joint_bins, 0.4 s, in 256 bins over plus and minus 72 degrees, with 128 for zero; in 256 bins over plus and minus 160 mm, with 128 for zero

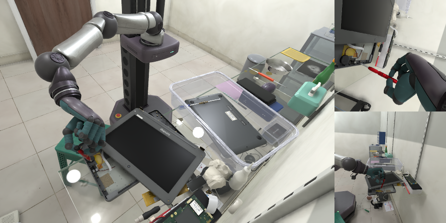R joints 72 78 69 25 -10 51 -136, 600 -628 108, 62 -60 -51, 70 72 0, 0, tips 18 36 107, 19 55 108, 6 45 63, -10 43 56, -22 42 51. Torso joints 583. Camera 878 -664 503, -48 53 -70, 65 75 12

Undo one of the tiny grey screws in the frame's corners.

148 111 123 181 128 89 146 0 128 128 128 128 128 128 128 128 128 128 128 128 128 128 128 128
